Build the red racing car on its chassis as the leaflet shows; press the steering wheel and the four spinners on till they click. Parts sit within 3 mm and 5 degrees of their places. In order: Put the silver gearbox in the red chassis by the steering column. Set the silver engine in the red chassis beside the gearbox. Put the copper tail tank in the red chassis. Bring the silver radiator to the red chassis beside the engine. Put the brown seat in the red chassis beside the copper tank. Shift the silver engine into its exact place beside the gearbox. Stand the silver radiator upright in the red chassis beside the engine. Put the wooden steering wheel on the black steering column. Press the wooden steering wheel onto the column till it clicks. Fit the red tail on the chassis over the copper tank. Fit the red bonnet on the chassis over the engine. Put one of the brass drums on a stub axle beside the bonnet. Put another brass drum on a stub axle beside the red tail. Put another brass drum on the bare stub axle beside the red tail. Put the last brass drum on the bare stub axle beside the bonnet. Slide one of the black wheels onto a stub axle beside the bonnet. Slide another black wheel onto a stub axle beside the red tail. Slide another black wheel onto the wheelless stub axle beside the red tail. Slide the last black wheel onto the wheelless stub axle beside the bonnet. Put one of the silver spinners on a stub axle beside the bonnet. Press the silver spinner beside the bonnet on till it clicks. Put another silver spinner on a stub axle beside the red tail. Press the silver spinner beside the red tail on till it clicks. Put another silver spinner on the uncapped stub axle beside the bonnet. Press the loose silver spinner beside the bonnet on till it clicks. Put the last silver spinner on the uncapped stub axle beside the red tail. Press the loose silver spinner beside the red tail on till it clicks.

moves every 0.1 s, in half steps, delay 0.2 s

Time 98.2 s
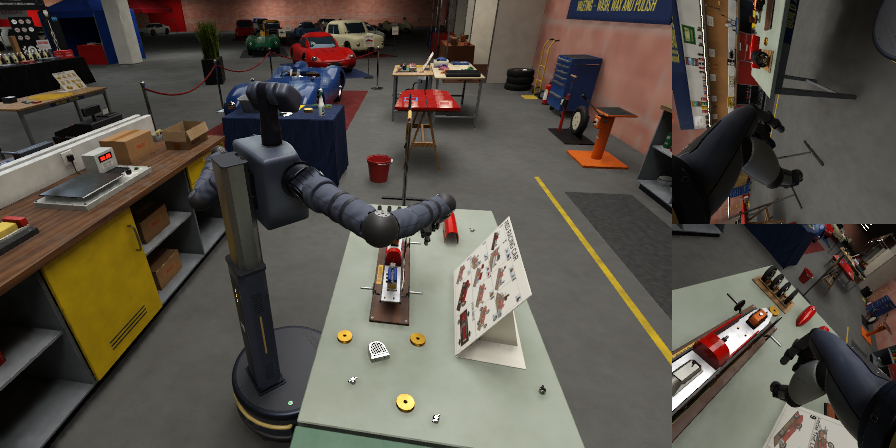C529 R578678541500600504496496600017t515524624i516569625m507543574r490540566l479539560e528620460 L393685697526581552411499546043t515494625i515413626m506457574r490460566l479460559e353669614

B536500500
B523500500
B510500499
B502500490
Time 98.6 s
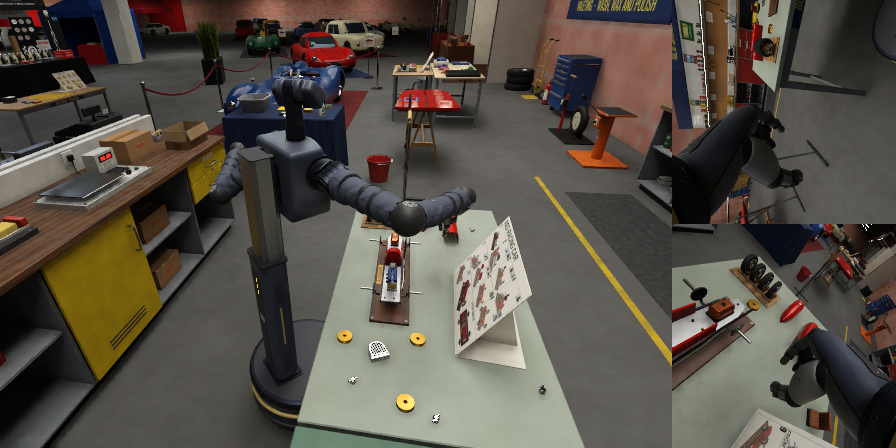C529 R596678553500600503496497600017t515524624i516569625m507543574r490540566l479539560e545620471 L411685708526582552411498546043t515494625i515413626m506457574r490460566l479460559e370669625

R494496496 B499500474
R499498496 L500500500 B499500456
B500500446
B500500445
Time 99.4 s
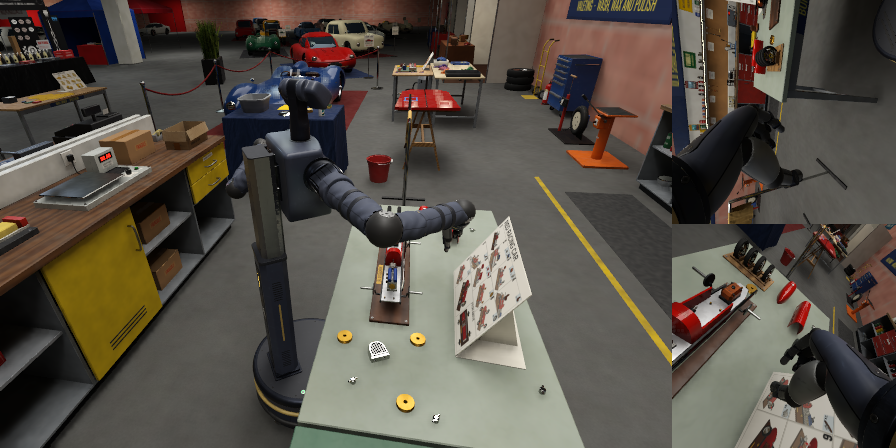C529 R590678526500600504515496599017t515524624i516569625m507543574r490540566l479539560e525619456 L439685715535581546422499563043t515494625i515413626m506457574r490460566l479460559e383669641

hold
hold
hold
hold
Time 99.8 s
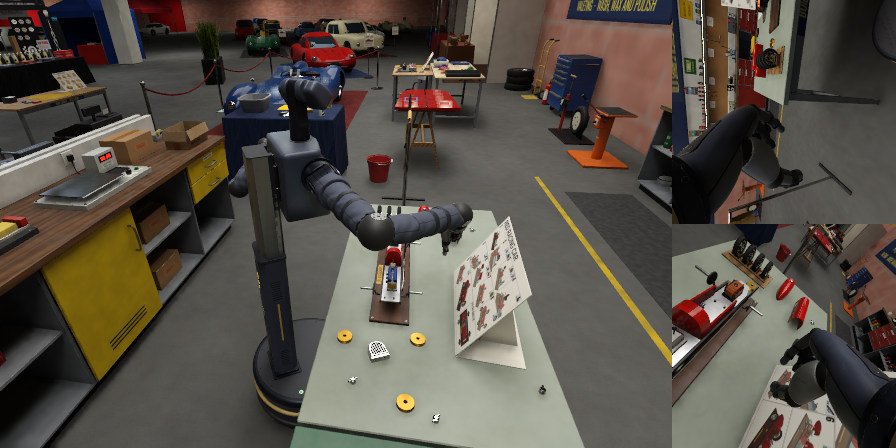C529 R589678523501600504518496598017t515524624i516569625m507543574r490540566l479539560e522620454 L442685715537581545424499564043t515494625i515413626m506457574r490460566l479460559e385669643

R515476507500506500500i499501500
R534452518500516500500t500505499i500497499m500500499r500500499l500500499
R552434526500524500500t500502500i500499500m499500500r501500500
R569428533498530501500t500502500r500500499
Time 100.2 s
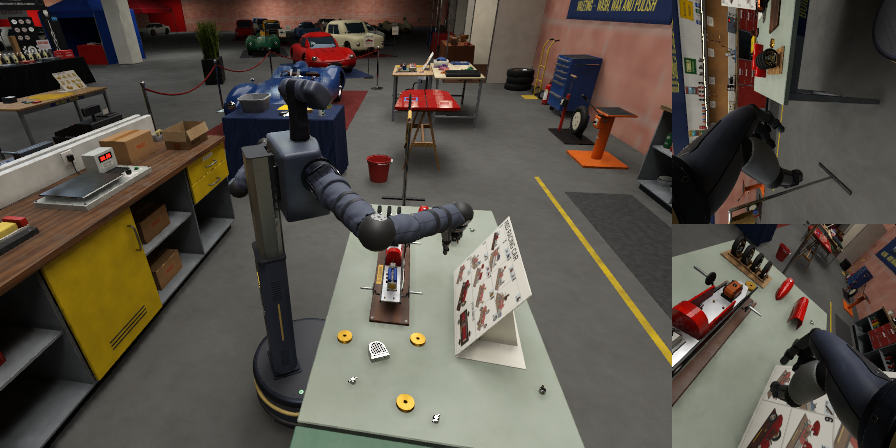C529 R591674524501600504521496598017t515524624i515569625m507543574r490540566l479539560e524622455 L441685715537581545423499564043t515494625i515413626m506457574r490460566l479460559e385669643

R586440539498538501500t500506499i500495499m500500498r500500498l500501498
R598458548498544501500t500500501i499500501m501500500r499500500l500500501
R606476553498546501500t500502500i500499500l500500501
R609490554497548499500t501506499i501494499m500500499r500501499l500500499
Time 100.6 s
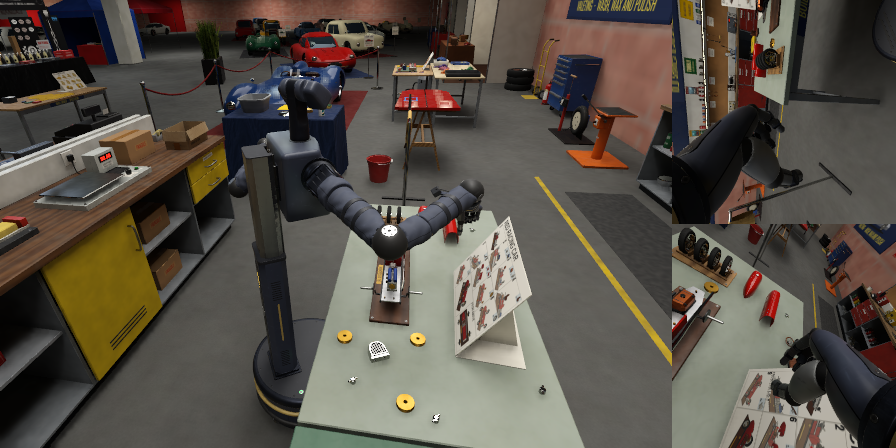C529 R605662530501600503542497591013t515528624i516567625m506543574r490540565l479539559e534633462 L441685715537581545423499564043t515494625i515413626m506457574r490460566l479460559e385669643

R606500553497550499500t500498500i500500501m499500501r500500501l501500500e571508581
R606512551497550499500i499501501
R605528549499548498500t499495501i499504501
R600548547499548498500l500500501
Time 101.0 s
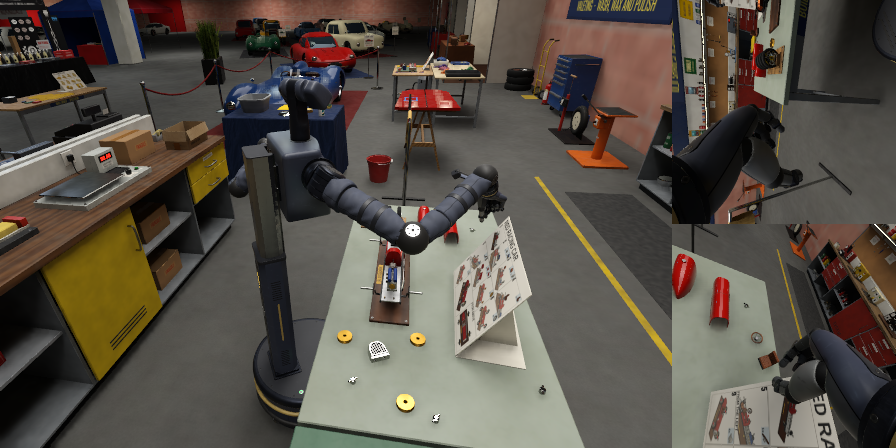C529 R629658542500600502571499570006t516532623i516563624m506543573r490541565l478539558e552639481 L442685715537581545423499564043t515494625i515413626m506457574r490460566l479460559e385669643

R584572540497546499500
R569590533497544499500
R554602525497540499500
R540604517497534499500
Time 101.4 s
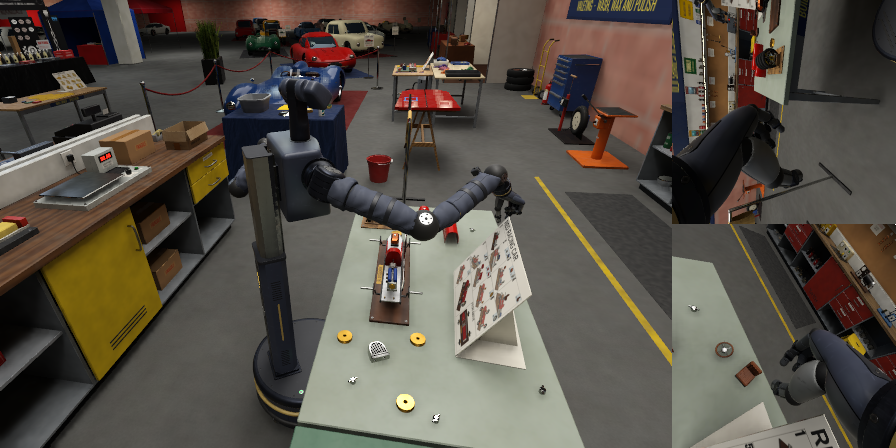C529 R650668552499600501592500540013t515527624i515567625m506543574r490540566l479539560e563641500 L442685715537581545423499564043t515494625i515413626m506457574r490460566l479460559e385669643

R525594510499524496500
R513576506499516496500
R504546501
hold
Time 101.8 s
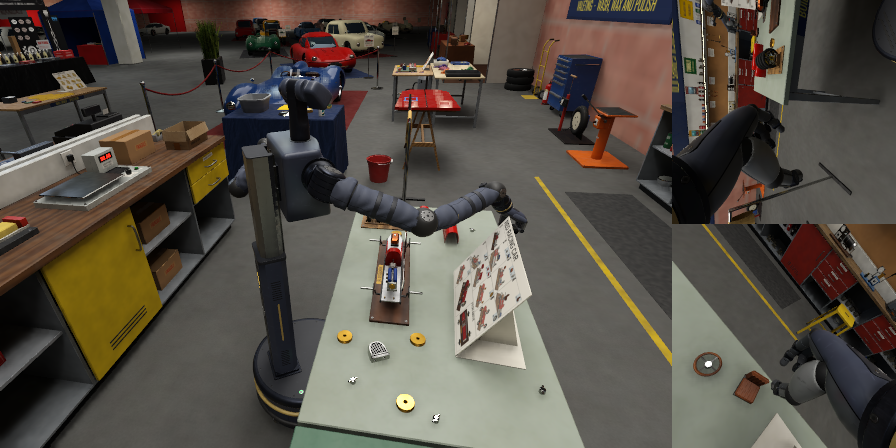C529 R659689557500600500599500516013t515527624i515567625m506543574r490540566l479539560e565647513 L442685715537581545423499564043t515494625i515413626m506457574r490460566l479460559e385669643

hold
hold
hold
hold
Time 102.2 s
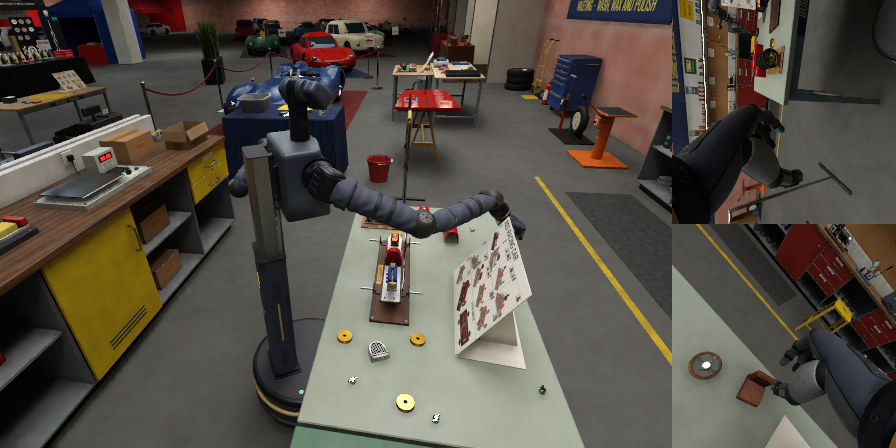C529 R660694557501600500599499512013t515527624i515567625m506543574r490540566l479539560e565649515 L442685715537581545424499564043t515494625i515413626m506457574r490460566l479460559e385669643

hold
R501500497
hold
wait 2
R499524503501502502500
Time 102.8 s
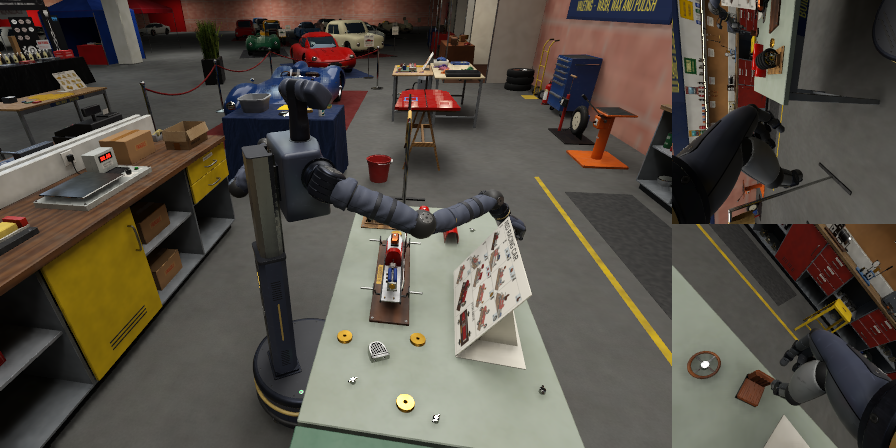C529 R660694556501600500599499512013t515527624i515567625m506543574r490540566l479539560e565649515 L442685715537581545424499564043t515494625i515413626m506457574r490460566l479460559e385669643

R499546504
R499552504
R501544502
R500536500
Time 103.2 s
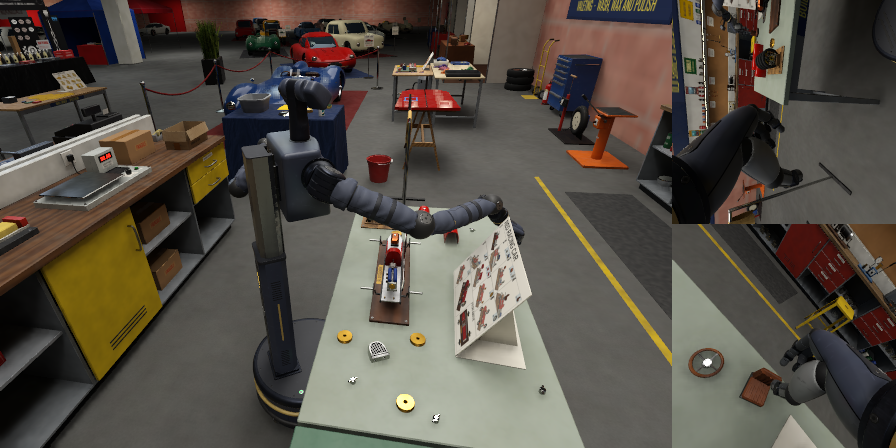C529 R660701557500600500599500511013t515527624i515567625m506543574r490540566l479539560e564651517 L442685715537581545424499564043t515494625i515413626m506457574r490460566l479460559e385669643

R499526498
R500514500
R500504500
hold
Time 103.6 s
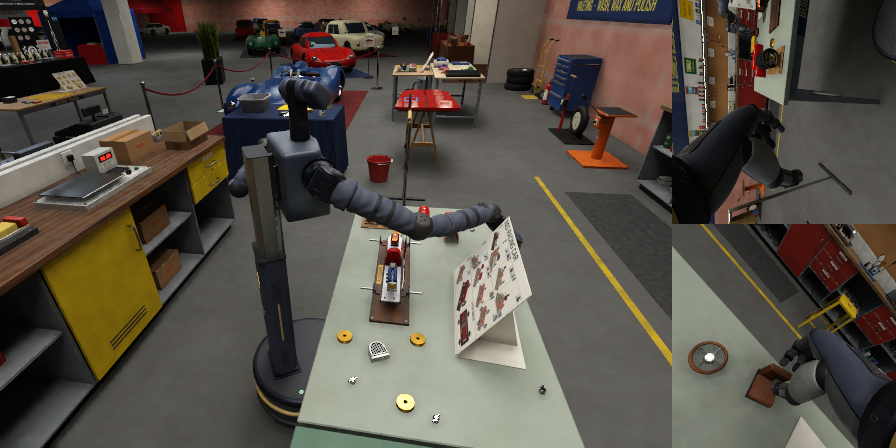C529 R660708557500600500599500511013t515527624i515567625m506543574r490540566l479539560e564653519 L442685715537581545424499564043t515494625i515413626m506457574r490460566l479460559e385669643

hold
Rt500505500i500496500
Ri500495500
Rt500505500i500495500
Rt500504500i500494500
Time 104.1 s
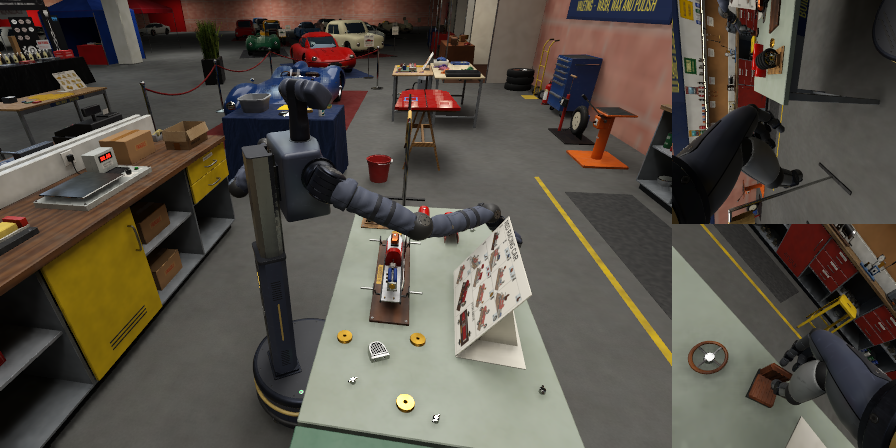C529 R660708557500600500599500511010t515529624i515565626m506543574r490540566l479539560e564654519 L442685715537581545424499564043t515494625i515413626m506457574r490460566l479460559e385669643

Rt500504500i500495500
Rt500504500i501494500
Rt500504500i501494500
Rt500505500i500498500
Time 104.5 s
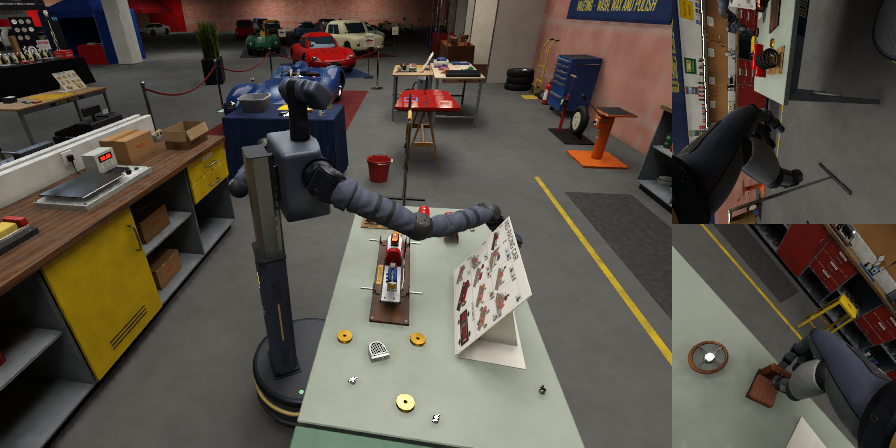C529 R660708557500600500599500511002t515534624i516559626m506543574r490540566l479539560e564654519 L442685715537581545424499564043t515494625i515413626m506457574r490460566l479460559e385669643

Rt501505499i501494498m500500499r500500499l500500499
Rt501510496i502489495m500500497r500500497l500500497
Rt502514494i503484493l501500497
Ri502486494m500500497r500500497
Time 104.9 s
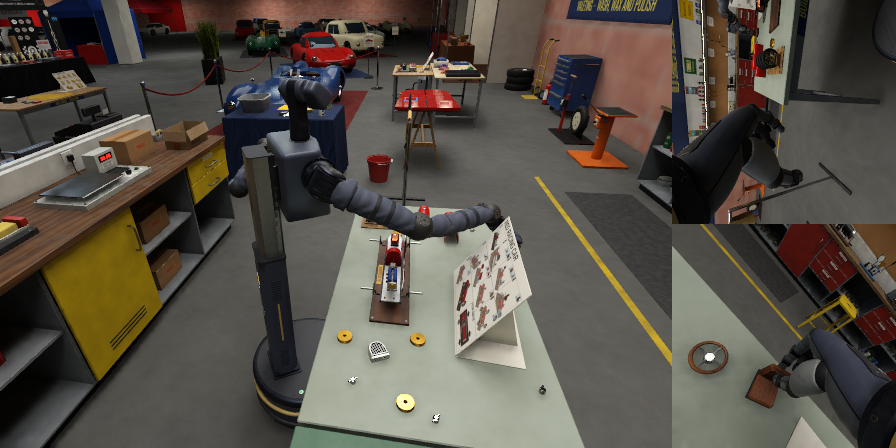C529 R660708557500600500599500511000t515536625i516557626m506543574r490540566l478539559e564654519 L442685715537581545424499564043t515494625i515413626m506457574r490460566l479460559e385669643

Rt501515495i502486495m500500497r500500497l501501497
Rm500500497
Rm500500497r500500497
R500494500m500500497r500500497l500500498
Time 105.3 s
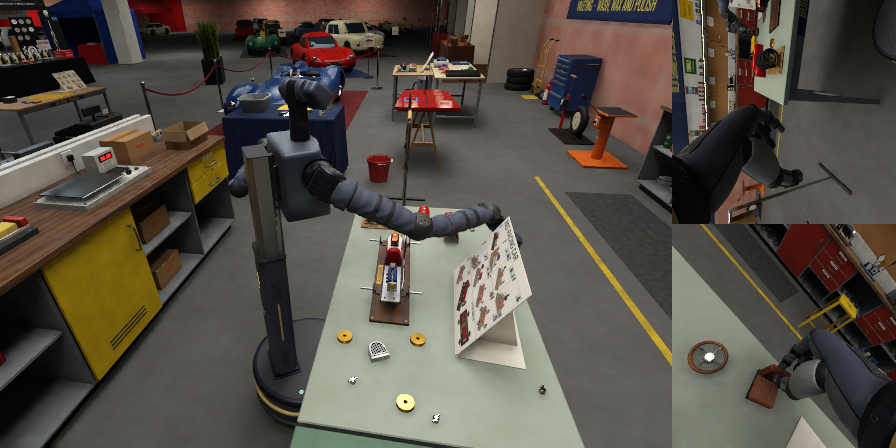C529 R660708557500600500599500511000t515536624i516556625m506544570r490540562l479540556e564654519 L442685715537581545424499564043t515494625i515413626m506457574r490460566l479460559e385669643

R498468501e503486486
R496438499m500500497r500501497l500501498e506478475
R485408495e503474461
R474390492m500500497l500501498
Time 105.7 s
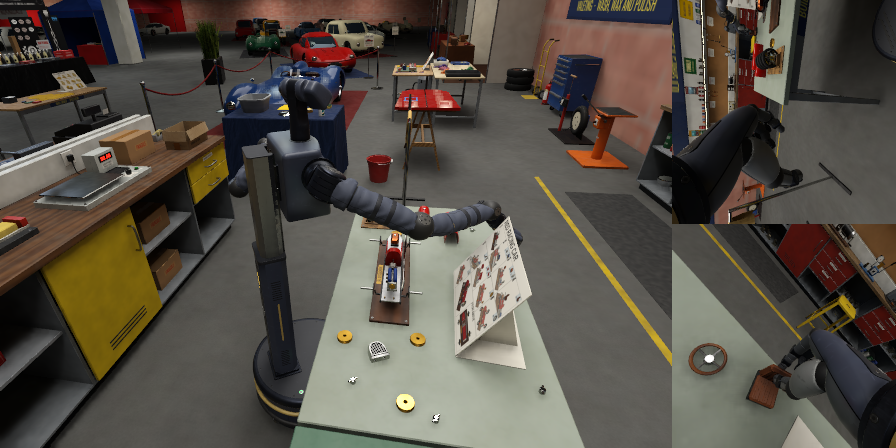C529 R660704557500600500599500512000t515536624i516556625m506544567r490540559l479540553e564653518 L442685715537581545424499564043t515494625i515413626m506457574r490460566l479460559e385669643

R466380489
R461380486m500501498r500501499l500501499
R452386483
R440394481
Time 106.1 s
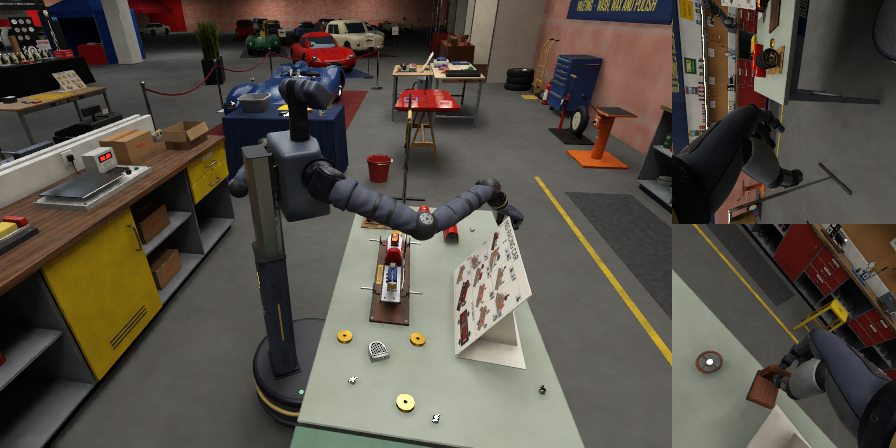C529 R654680555501600500599499511000t515536624i516556625m506544564r490541557l478541551e564647508 L442685715537581545424499564043t515494625i515413626m506457574r490460566l479460559e385669643

R418416474t502514495m500500499r500501499e480478437
R399444468e465486421
R389484463e452498415
R389522463e442506417
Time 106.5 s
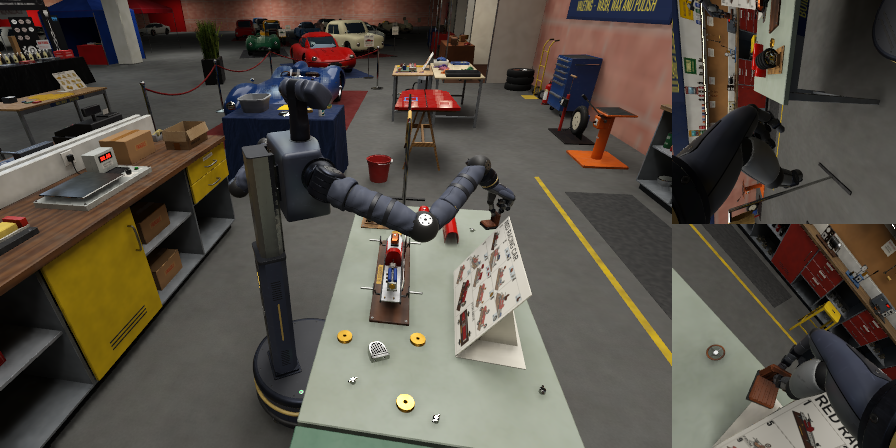C529 R638659550501600500599499511000t515536624i516556625m506545563r490542556l478542551e561641496 L442685715537581545424499564043t515494625i515413626m506457574r490460566l479460559e385669643

R401558467e436508421
R418586474
R431604478
R443602482
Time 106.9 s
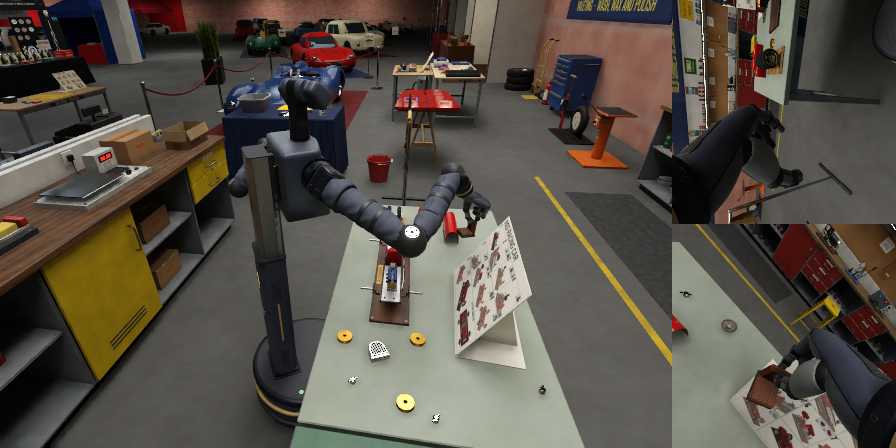C529 R616666543501600500599499511000t515536624i516556625m506545563r490542556l478542551e549642478 L442685715537581545424499564043t515494625i515413626m506457574r490460566l479460559e385669643

R467562491
R489520498
hold
hold
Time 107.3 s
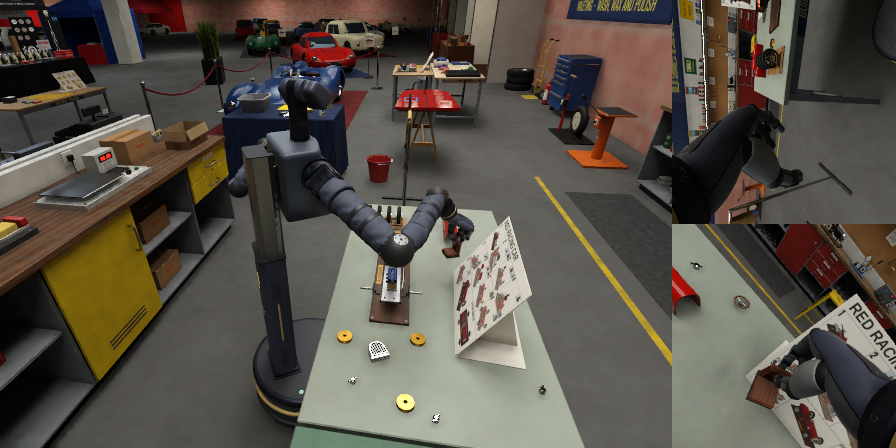C529 R606683540500600500599500511000t515536624i516556625m506545563r490542556l478542551e538643468 L442685715537581545424499564043t515494625i515413626m506457574r490460566l479460559e385669643

B500500499
B500500494
B500500484
B500500472
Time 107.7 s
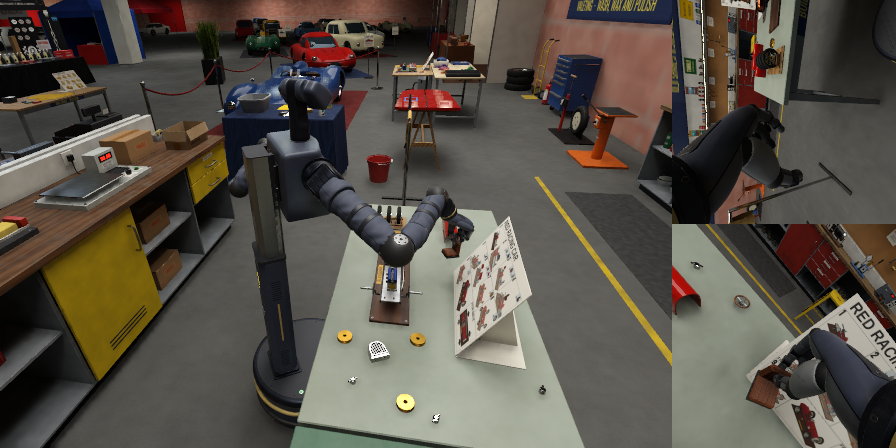C529 R606683539500600500599500511000t515536624i516556625m506545563r490542556l478542551e538643468 L442685715537581545424499565043t515494625i515413626m506457574r490460566l479460559e385669643

R501500497 L502500499 B500500461
R501500496 B500500452
B500500444
B500500437
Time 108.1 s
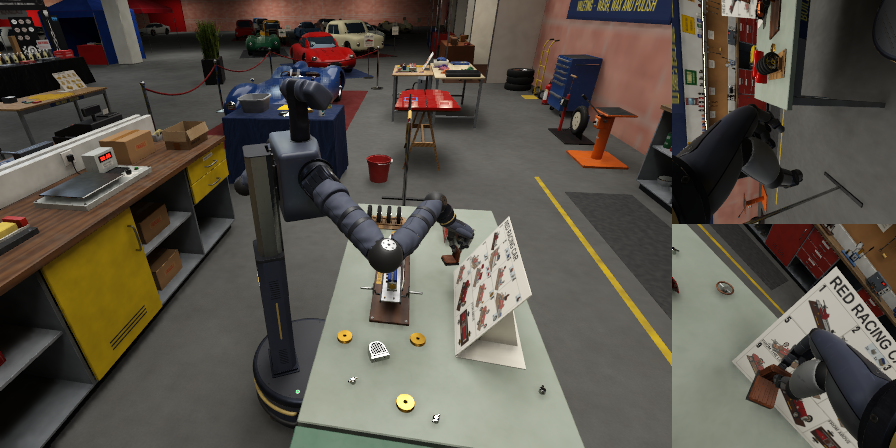C529 R601683525500600500600500502000t515536624i516556625m506545563r490542556l478542551e530643462 L455685716541581541430499572043t515494625i515413626m506457574r490460566l479460559e390669648

L502500499 B500500431
R497500499 B500500427
B500500424
Rt503515495r499501500 L500498500 B500500423
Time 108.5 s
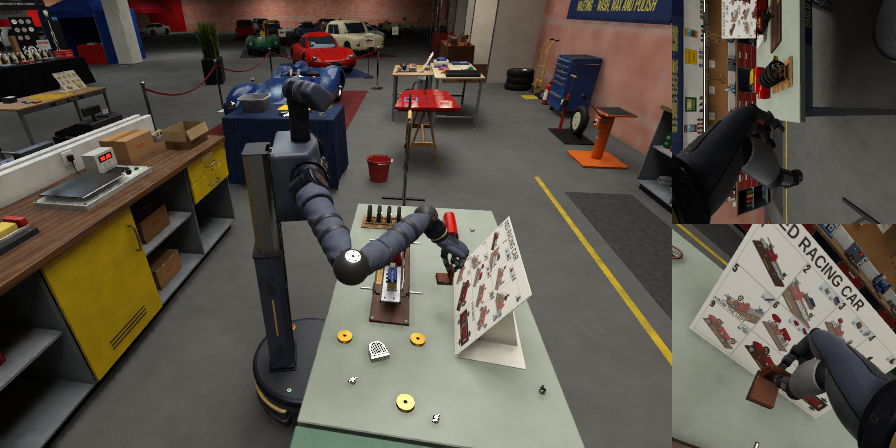C529 R588683496500600500598500482000t515536624i516556625m506545563r490542556l478542551e506643449 L483685713548581532446499584043t515494625i515413626m506457574r490460566l479460559e405669658

B500500424
B500500426
B500500430
B500500436
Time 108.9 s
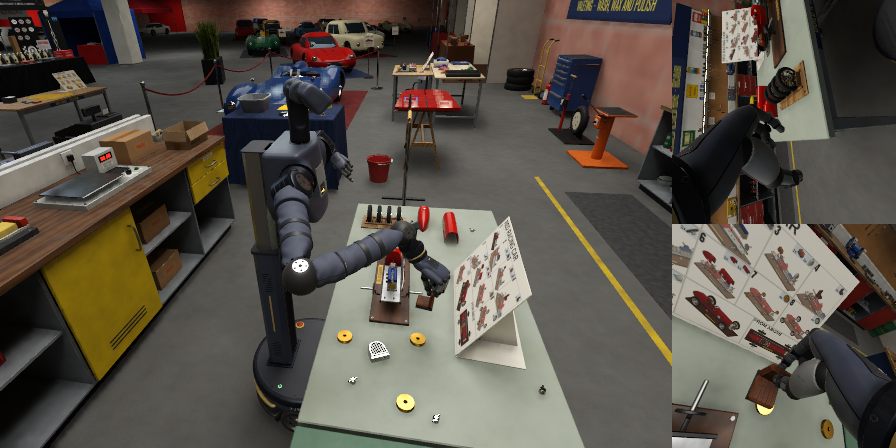C529 R565683467500600500591500459000t515536624i516556625m506545563r490543556l478542551e474642440 L514685702554581520467499594043t515494625i515413626m506457574r490460566l479460559e426669668

B500500444
L499500503 B500500453
R503498501 B500500462
B500500472
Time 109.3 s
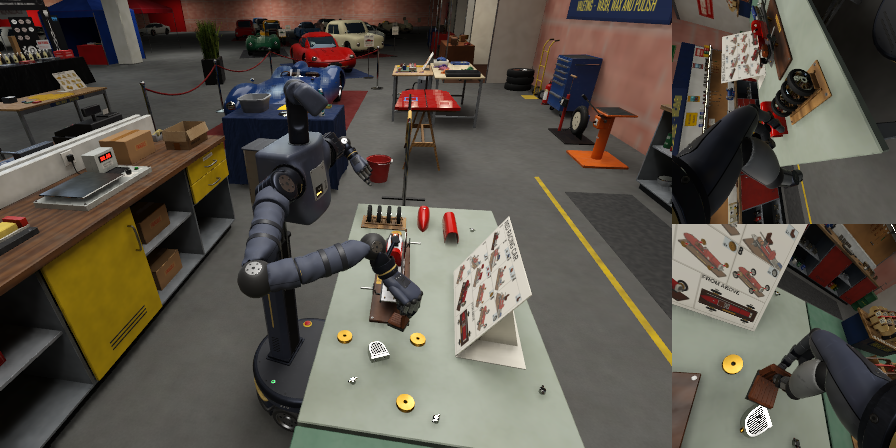C529 R540683446500600500581500441000t516536624i516556625m506545563r490543556l478542551e442642439 L538685687557581509487499599043t515494625i515413626m506457574r490460566l479460559e447669672

L498500501 B500500483
R503500503
hold
hold
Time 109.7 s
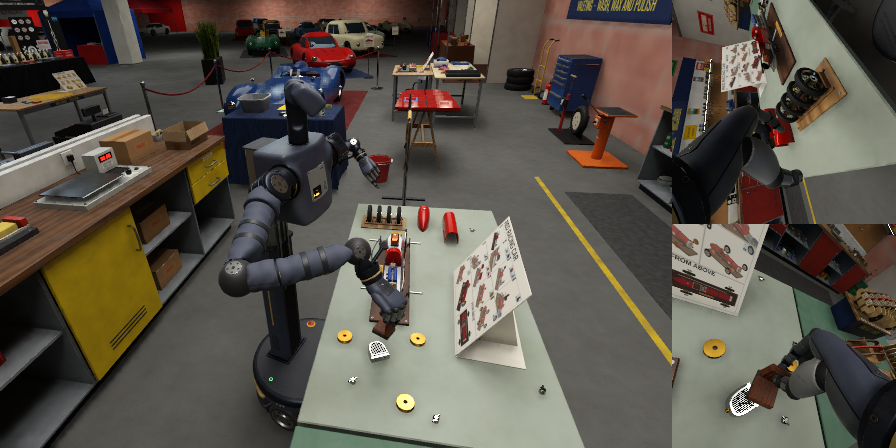C529 R533683442500600500577500437000t515536624i516556625m506545563r490543556l478542551e434643440 L544685682558581505493499600043t515494625i515413626m506457574r490460566l479460559e453669672

hold
L498500501
hold
hold
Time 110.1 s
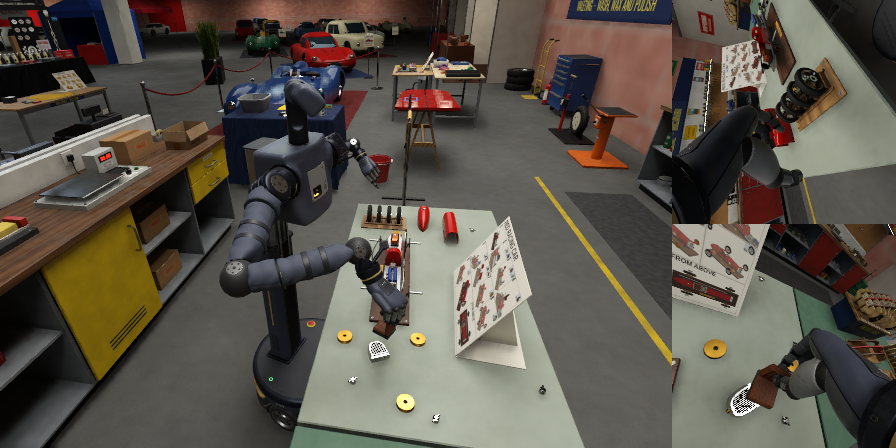C529 R533683442500600500578500437000t516536624i516556625m506545563r490543556l478542551e435643440 L544685682558581505493499600043t515494625i515413626m506457574r490460566l479460559e453669672

hold
R503480520500492500500
R507458544500482500500
R512446568500470500500
R514446586500462500500
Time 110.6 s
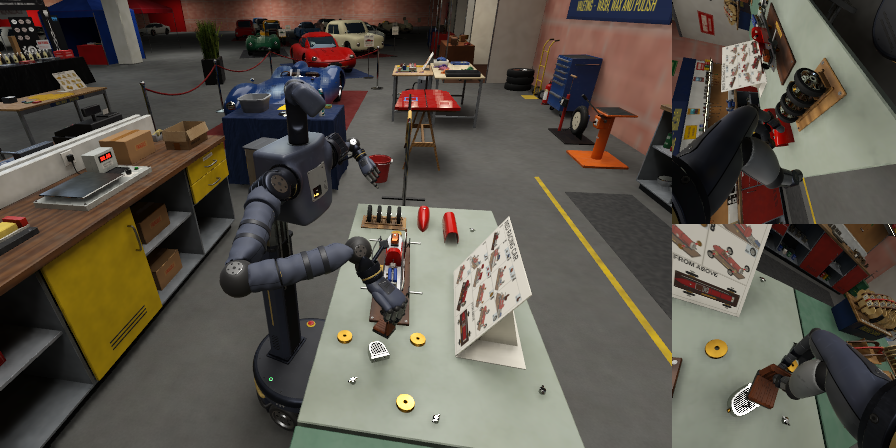C529 R533682444500600500579500439000t516536624i516556625m506545563r490543556l478542551e435643440 L544685682558581505493499600043t515494625i515413626m506457574r490460566l479460559e452669672

R515456601500454500500
R518472610501450502500
R518484610501448502500
R518492608502446499500
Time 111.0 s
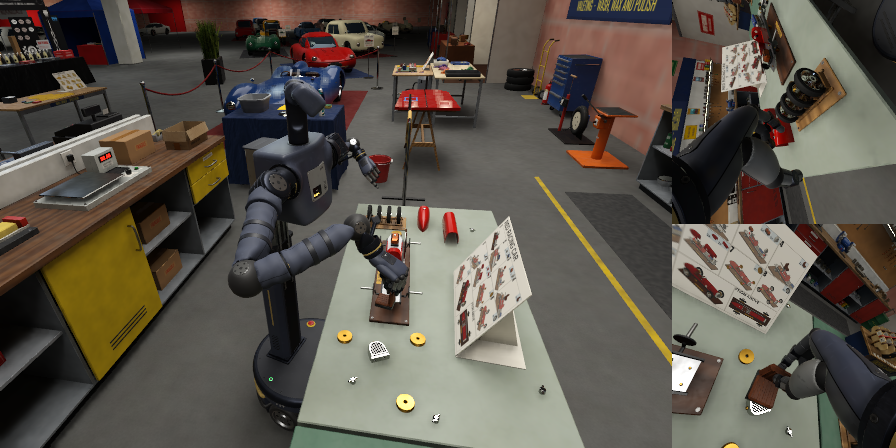C529 R536670462500600500593500463000t516536624i516556625m506545563r490543556l478542551e442643440 L544685682558581505493499600043t515494625i515413626m506457574r490460566l479460559e452669672

R516496605502446499500
R518498602500446500500
R516500598500446500500
R516500598502448499500
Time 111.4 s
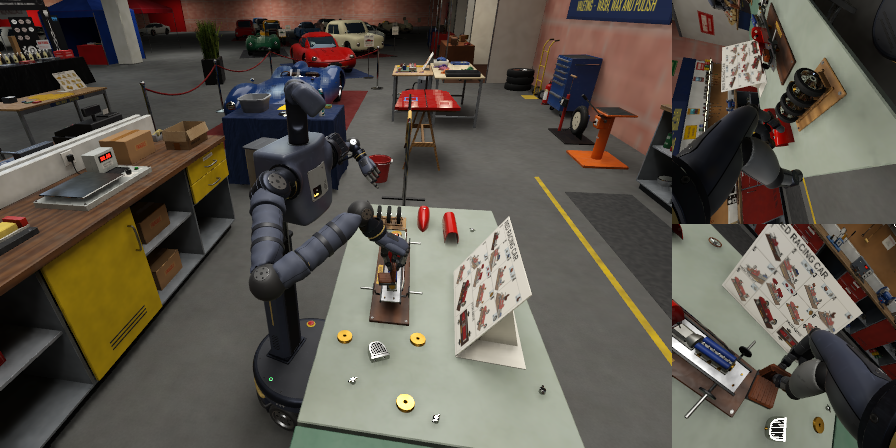C529 R540668486500600500600500503000t516536624i516556625m506545563r490543556l478542551e454648442 L544685682558581505493499600043t515494625i515413626m506457574r490460566l479460559e452669672

R516500598502448499500
R516500598502446499500
R516500598501446502500
R517500600500446500500
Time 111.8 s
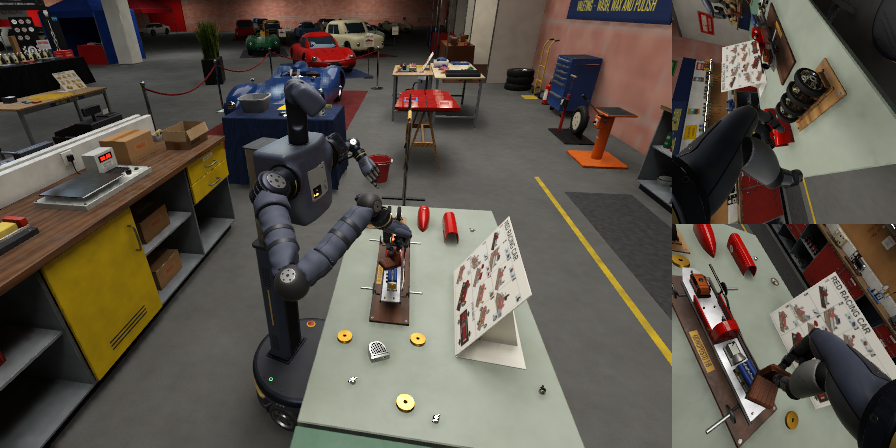C529 R544668508500600500590500543000t516536624i516556625m506545563r490543556l478542551e469652447 L544685682558581505493499600043t515494625i515413626m506457574r490460566l479460559e452669672

R516500605502448499500
R518502608502448499500
R519504612500448500500
R518510615500450500500
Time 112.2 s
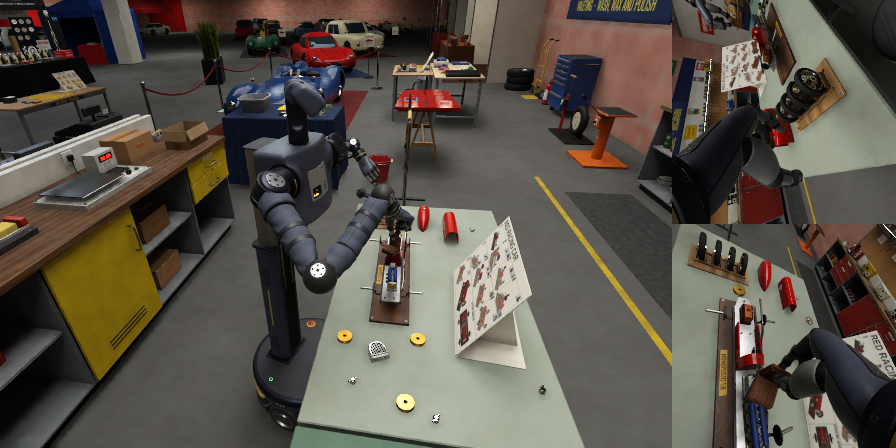C529 R548668534499600500561501579000t516536624i516556625m506545563r490543556l478542551e492654461 L544685682558581505493499600043t515494625i515413626m506457574r490460566l479460559e452669672

R517526607502456499500
R514542593502462499500
R508554559502472499500
R502558525502484499500
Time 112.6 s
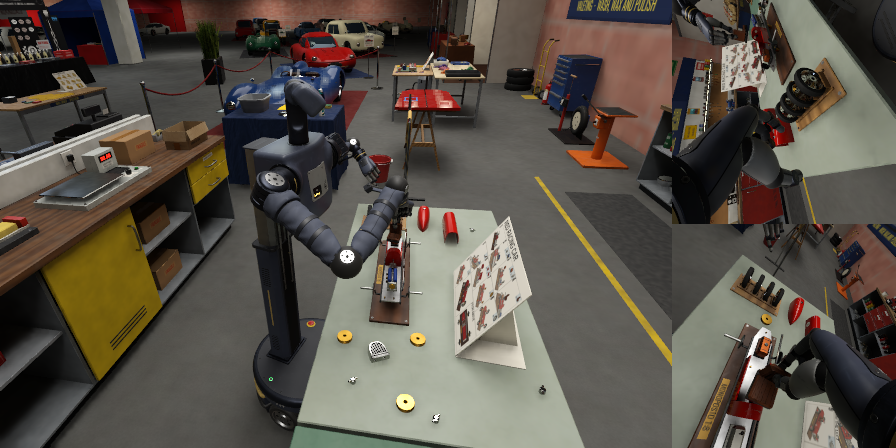C529 R552671556499600499532501595000t516536624i516556625m506545563r490543556l478542551e504655474 L544685682558581505493499600043t515494625i515413626m506457574r490460566l479460559e452669672

R499538504
hold
hold
hold
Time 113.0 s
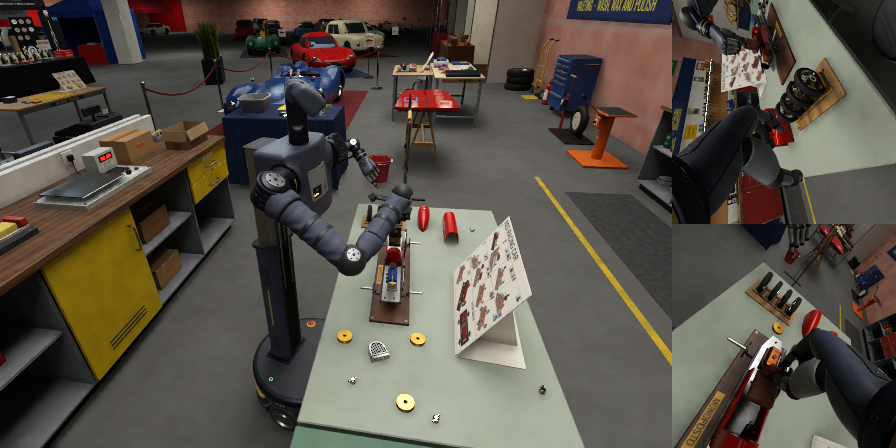C529 R553682564499600500518500598000t516536624i516556625m506545563r490543556l478542551e506659481 L544685682558581505493499600043t515494625i515413626m506457574r490460566l479460559e452669672

hold
hold
hold
R501498497
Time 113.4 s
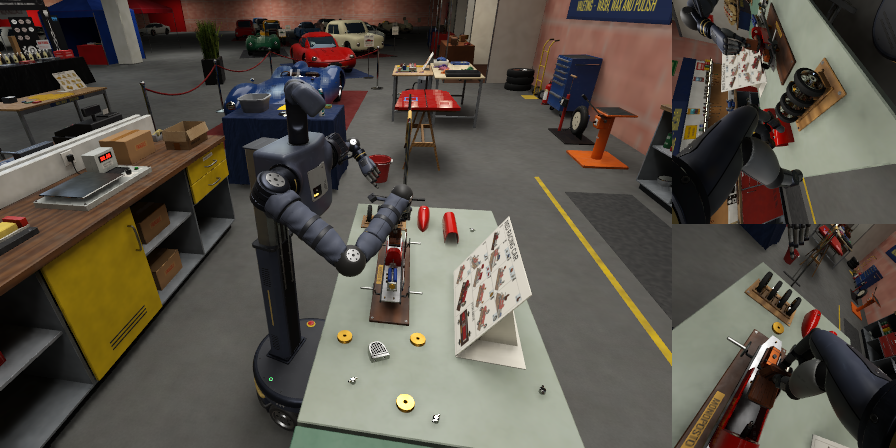C529 R553682564500600500518500598000t516536624i516556625m506545563r490543556l478542551e506660480 L544685682558581505493499600043t515494625i515413626m506457574r490460566l479460559e452669672

hold
hold
hold
R498510501
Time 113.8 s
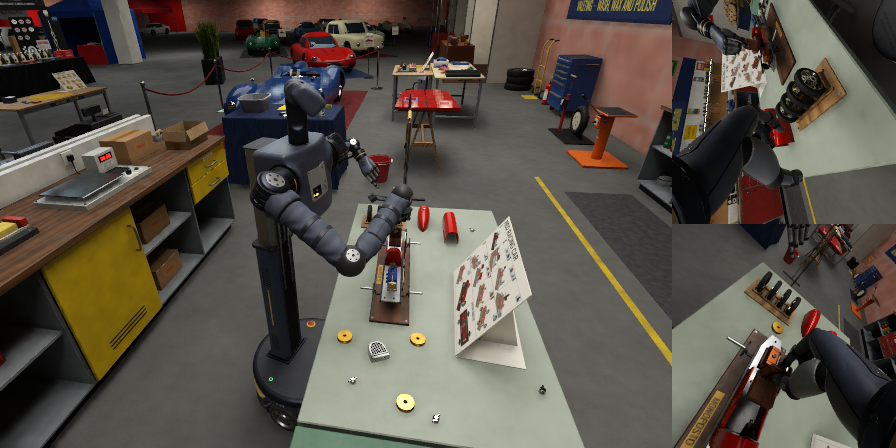C529 R553682564500600500518500598000t516536624i516556625m506545563r490543556l478542551e506660480 L544685682558581505493499600043t515494625i515413626m506457574r490460566l479460559e452669672

R498520501
R498524501
R498522501502500499500
R498524501
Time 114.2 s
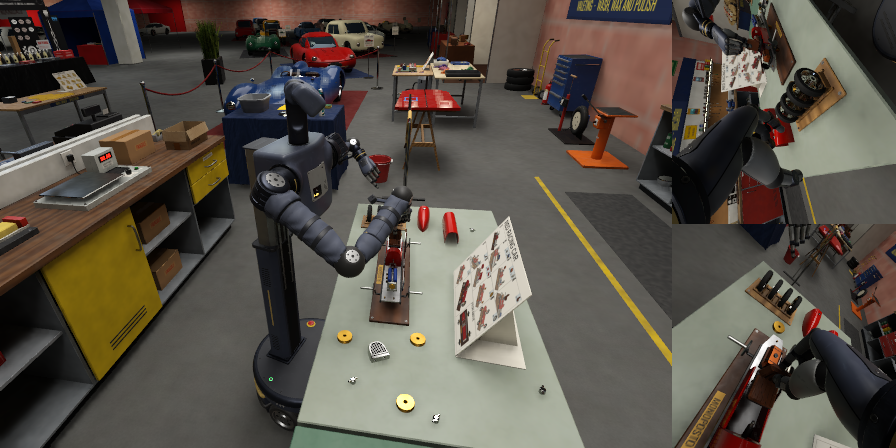C529 R553684564500600500518500598000t516536624i516556625m506545563r490543556l478542551e505661480 L544685682558581505493499600043t515494625i515413626m506457574r490460566l479460559e452669672

R500522500
R502518499
R500514500
R500512500
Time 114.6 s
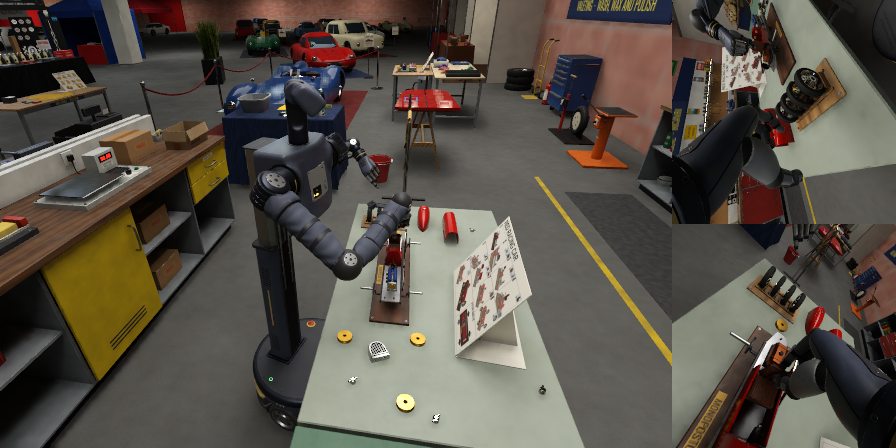C529 R553689564500600501518499598000t516536624i516556625m506545563r490543556l478542551e504663480 L544685682558581505493499600043t515494625i515413626m506457574r490460566l479460559e452669672

R499510498
R499508498
R500506500
R500504500
